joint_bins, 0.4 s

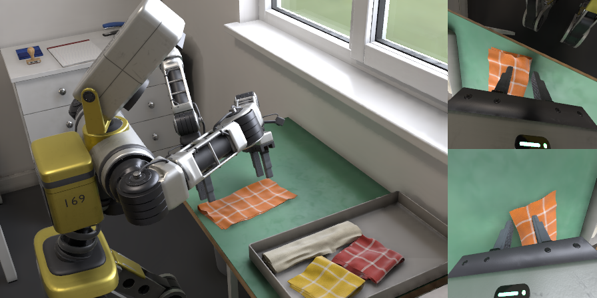R joints 97 -18 -114 50 -79 94 58, 475 51 37, 4 -38 -92, 11 -92 38, 40. L joints 119 27 -128 137 80 -34 115, 282 27 37, 5 -38 -92, -11 92 -39, 40. Torso joints 299. Base. Camera -151 -1078 875, 35 79 -50, 90 -43 -5

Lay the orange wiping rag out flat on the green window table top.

130 126 133 124 131 127 127 92 137 132 127 131 147 123 114 92 129 128 128 128
